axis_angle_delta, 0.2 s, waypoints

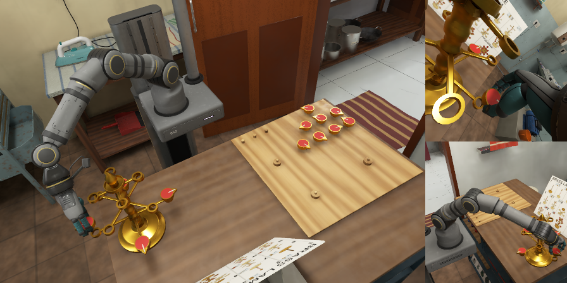R 471 -400 152, 0 0 -100, 100 -2 0, 35, tips 13 15 105, 18 63 105, 4 64 106. Base. Camera 1013 -186 830, -66 24 -71, 44 89 -12

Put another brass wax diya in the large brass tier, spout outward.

position: 0.0 0.2 -1.8; rotation: 0.15 0.47 -0.87 0.6; gripper: 2.1; thumb: 0.1 1.4 -0.2; index: -0.1 -0.9 -0.2; middle: 0.0 -0.6 -0.1
base: 0.0 0.0 0.0
